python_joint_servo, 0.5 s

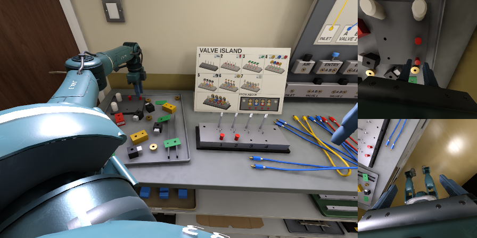R joints 126 25 -89 103 -55 98 -99, 348 -51 1206, 0 0 -100, 0 -100 0, 110. L joints 88 68 -94 35 -86 86 -86, 421 692 959, 0 0 -100, 79 62 0, 30. Torso joints 417. Base. Head 46 40. Camera 88 61 1355, 54 55 -64, 72 -70 0
right.servo_j([2.195, 0.432, -1.553, 1.793, -0.952, 1.705, -1.731])
right.gripper.move(0.110)
left.servo_j([1.533, 1.191, -1.635, 0.604, -1.496, 1.503, -1.498])
left.gripper.move(0.030)
torso.move(0.417)
base.move(0.000, 0.000, 0.000)
head.move(0.799, 0.696)

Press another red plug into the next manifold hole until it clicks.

left.servo_j([1.476, 1.178, -1.630, 0.584, -1.467, 1.460, -1.508])
head.move(0.797, 0.696)
